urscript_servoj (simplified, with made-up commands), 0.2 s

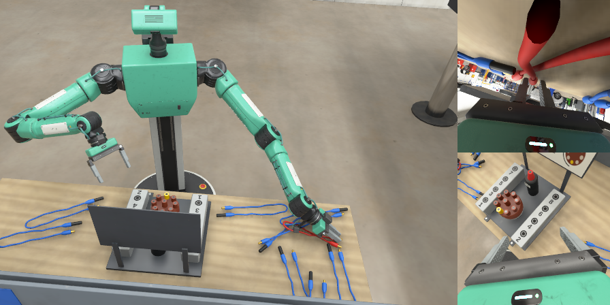R joints 63 58 -52 128 71 -79 28, 543 -205 228, 47 33 -82, 58 -82 0, 110. L joints 57 33 -43 38 -1 -59 -93, 817 647 18, 41 72 -56, -91 38 -17, 24. Torso joints 657. Base. Camera 1588 13 1219, -73 16 -66, 18 98 4
right: servoj([1.1016, 1.0132, -0.9111, 2.2368, 1.2355, -1.3811, 0.4933])
right: rq_move(0)
left: servoj([0.9876, 0.5739, -0.7513, 0.6711, -0.0234, -1.0298, -1.6201])
left: rq_move(200)
set_torso([0.657])
set_base([0.000, 0.000, 0.0000])

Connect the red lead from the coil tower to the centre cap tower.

right: servoj([1.1020, 1.0126, -0.9112, 2.2359, 1.2356, -1.3815, 0.4928])
left: servoj([0.9739, 0.5758, -0.7491, 0.7034, -0.0202, -1.0540, -1.6131])
